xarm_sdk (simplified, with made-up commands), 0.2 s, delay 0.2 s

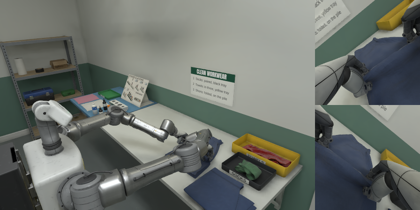R 838 -85 18, 6 0 -100, 100 0 6, 8, tips 18 43 132, 24 67 134, 7 68 135, -11 66 132. L 839 111 17, 6 0 -100, -100 0 -6, 9, tips 18 -43 131, 25 -68 134, 7 -69 134, -11 -67 132. Base. Camera -16 -791 851, 54 75 -38, 79 -61 -6
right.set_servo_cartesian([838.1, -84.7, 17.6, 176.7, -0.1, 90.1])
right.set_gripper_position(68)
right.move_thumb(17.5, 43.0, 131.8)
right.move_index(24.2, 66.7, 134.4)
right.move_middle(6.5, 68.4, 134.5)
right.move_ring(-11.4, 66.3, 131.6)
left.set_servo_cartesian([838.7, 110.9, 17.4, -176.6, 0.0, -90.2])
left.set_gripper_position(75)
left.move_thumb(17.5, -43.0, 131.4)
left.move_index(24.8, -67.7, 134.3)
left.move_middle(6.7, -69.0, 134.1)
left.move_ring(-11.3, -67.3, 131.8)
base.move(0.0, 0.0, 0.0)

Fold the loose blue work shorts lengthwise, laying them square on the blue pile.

right.set_servo_cartesian([837.8, -85.7, 15.5, 177.0, 0.0, 90.1])
right.set_gripper_position(3)
right.move_thumb(17.5, 52.1, 128.9)
right.move_index(24.1, 59.6, 132.5)
right.move_middle(6.7, 63.4, 133.7)
right.move_ring(-11.4, 63.0, 131.3)
left.set_servo_cartesian([838.2, 112.0, 15.1, -177.0, 0.1, -90.1])
left.set_gripper_position(0)
left.move_thumb(17.4, -50.3, 128.6)
left.move_index(24.2, -61.3, 132.5)
left.move_middle(6.6, -66.1, 133.3)
left.move_ring(-11.3, -65.4, 130.8)
